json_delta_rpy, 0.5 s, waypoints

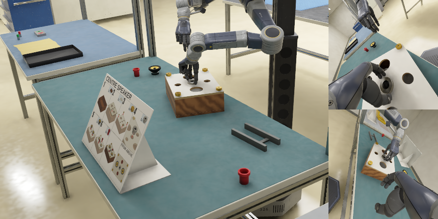R 385 37 1003, 0 0 -100, 7 100 0, 50, tips 14 14 124, 23 79 125, 6 80 125, -10 40 66, -22 39 59. L 366 333 937, 0 0 -100, -41 91 0, 52, tips 15 -13 124, 23 -80 125, 6 -80 125, -10 -40 66, -21 -39 60. Base. Camera 356 2092 1630, 8 -90 -43, -100 -5 -8

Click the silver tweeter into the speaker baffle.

{"right": {"position": {"x": -0.1, "y": 0.0, "z": -0.2}, "rotation": {"roll": 0.1, "pitch": 0.0, "yaw": 0.0}}, "left": {"position": {"x": -0.1, "y": 0.2, "z": -4.4}, "grip": 0.44, "thumb": {"thumb_x": 0.0, "thumb_y": -5.0, "thumb_z": 0.0}, "index": {"index_x": 0.0, "index_y": 5.2, "index_z": -0.1}, "middle": {"middle_x": 0.0, "middle_y": 4.1, "middle_z": 0.0}, "ring": {"ring_x": 0.0, "ring_y": 0.0, "ring_z": 0.1}, "little": {"little_x": 0.3, "little_y": 0.0, "little_z": 0.1}}}
